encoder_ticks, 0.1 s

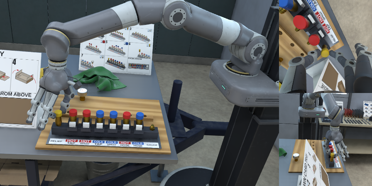R joints -11 64 -8 46 -13 80 -67, 810 113 117, 4 4 -100, 66 75 5, 25, tips 0 -26 176, 30 100 175, 0 21 178, -30 100 175. Torso joints 837. Camera 699 988 707, -18 -85 -49, -98 15 10
1925,2781,1961,2576,1901,2953,1281,25,0,-26,176,30,100,175,0,21,178,-30,100,175,837

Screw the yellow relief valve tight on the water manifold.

1951,2794,2016,2548,1849,2980,1018,29,0,-29,176,30,99,175,0,23,178,-30,99,175,837
